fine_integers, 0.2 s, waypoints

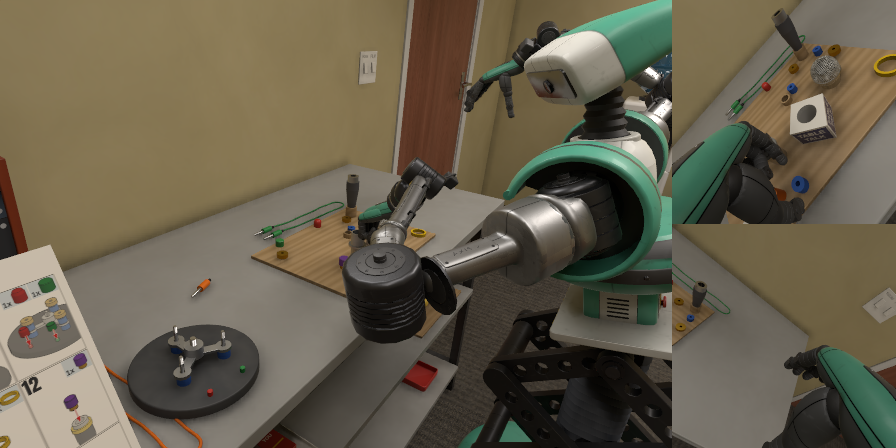R 395 -377 300, 0 0 -100, 100 0 0, 96, tips 15 -12 123, 21 106 124, 4 106 125, -13 107 122, -28 104 102. L 430 101 53, 0 -1 -100, -95 31 0, 27, tips 15 -18 125, 15 -76 126, 6 -44 74, -10 -40 66, -22 -39 59. Base. Camera 21 890 496, 51 -76 -40, -82 -57 4
39544,-37659,30012,-22218,-22208,3,9600,1495,-1201,12307,2112,10563,12425,395,10632,12533,-1254,10667,12163,-2815,10435,10224,42984,10136,5294,18415,-25370,55,2656,1506,-1811,12457,1512,-7574,12594,601,-4360,7419,-1010,-4025,6592,-2169,-3931,5926,0,0,0

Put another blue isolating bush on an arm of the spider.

39562,-37654,29981,-22216,-22212,5,9600,1492,-1200,12307,2112,10562,12425,393,10631,12533,-1256,10666,12164,-2816,10434,10224,43114,10153,2643,18555,-25236,21,1405,1514,-2636,12460,1523,-6310,12605,610,-4402,7443,-1014,-4036,6568,-2138,-3934,5890,-3,17,-1
